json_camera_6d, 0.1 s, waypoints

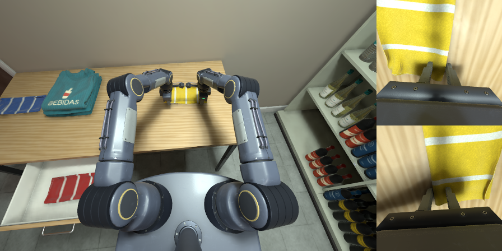R 86 -160 987, 0 41 91, -1 -91 41, 30. L -122 -158 985, 0 41 91, 1 91 -41, 30. Base. Head 0 60. Camera 1592, 0 -49 -87
{"right": {"position": [0.086, -0.160, 0.987], "rotation": [-1.000, 0.010, -0.005, -0.011, -0.913, 0.408], "gripper": 0.030}, "left": {"position": [-0.122, -0.158, 0.985], "rotation": [1.000, -0.013, 0.006, 0.015, 0.913, -0.408], "gripper": 0.030}, "base": [0.000, 0.000, 0.000], "head": [-0.002, 1.052]}

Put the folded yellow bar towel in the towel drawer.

{"right": {"position": [0.086, -0.164, 0.992], "rotation": [-1.000, 0.010, -0.005, -0.011, -0.926, 0.377], "gripper": 0.021}, "left": {"position": [-0.122, -0.161, 0.990], "rotation": [1.000, -0.014, 0.006, 0.015, 0.931, -0.364], "gripper": 0.021}, "base": [0.001, 0.000, 0.000], "head": [0.012, 1.052]}
